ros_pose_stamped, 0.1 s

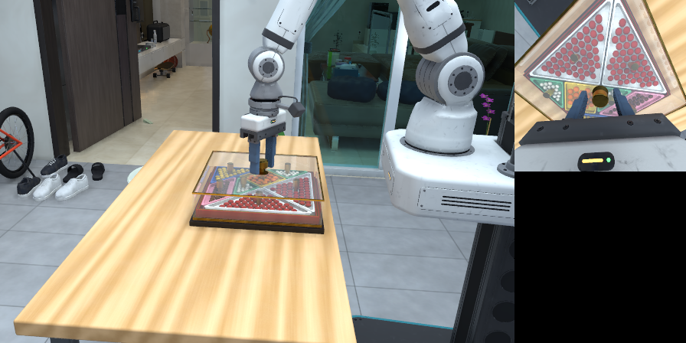R 453 119 92, 0 0 -100, 44 90 0, 48. Camera 313 1089 460, 14 -92 -36, -99 -17 3
pose: {position: {x: 0.4530, y: 0.1194, z: 0.0918}, orientation: {x: -0.226, y: -0.974, z: -0.001, w: 0.002}}
gripper: {position: 0.0481}

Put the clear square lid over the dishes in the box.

pose: {position: {x: 0.4499, y: 0.1188, z: 0.1205}, orientation: {x: -0.226, y: -0.974, z: -0.002, w: 0.001}}
